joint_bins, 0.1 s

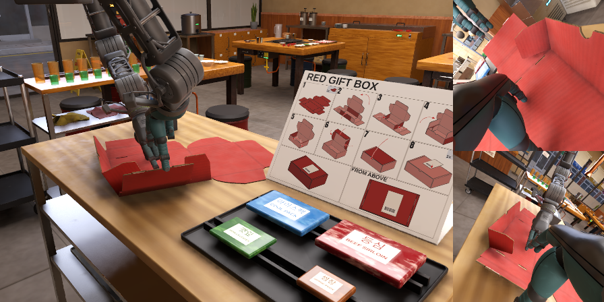R joints -5 102 -55 102 153 -51 -141, 208 -469 958, -2 10 -100, -12 99 10, 96, tips 15 -12 123, 23 106 124, 6 107 125, -10 41 66. L joints 13 -1 -85 82 -1 -48 5, 204 -234 835, 19 2 -98, -17 99 -1, 66, tips 16 10 123, 15 -99 125, 6 -44 74, -10 -40 66. Torso joints 532. Base. Camera 156 -1242 1262, 23 90 -37, 97 -25 -1

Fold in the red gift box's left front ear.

128 128 128 128 128 128 128 255 128 128 128 128 128 128 128 128 128 128 128 128 128 128 128 128 128 128 128 137 128 128 128 128 128 128 128 128 128 128 128 128 128 128 128 128
